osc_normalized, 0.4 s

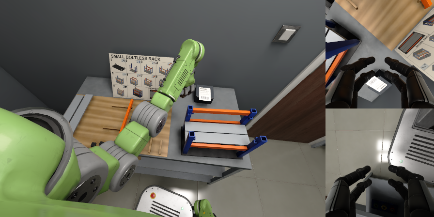R 161 -221 515, -2 -20 -98, -31 93 -19, 40, tips 18 -28 147, 18 28 147, -18 28 147, -18 -28 147. L 625 98 1051, 6 6 -100, 61 79 8, 20, tips 18 18 147, 18 -18 147, -18 -18 146, -18 19 147. Base. Head 20 55. Camera 113 21 1625, 53 20 -82, 34 -94 -1

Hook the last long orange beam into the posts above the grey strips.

[-0.018, 0.007, 0.009, -0.002, -0.007, 0.000, 0.37, 0.000, 0.000, 0.000, 0.000, 0.000, 0.000, 0.000, 0.000, 0.000, 0.000, 0.000, 0.000, -0.037, 0.015, 0.020, -0.002, -0.007, 0.000, 0.68, 0.000, 0.000, 0.000, 0.000, 0.000, 0.000, 0.000, 0.000, 0.000, 0.000, 0.000, 0.000, -0.568, 0.016, 0.244, 0.000, 0.000]
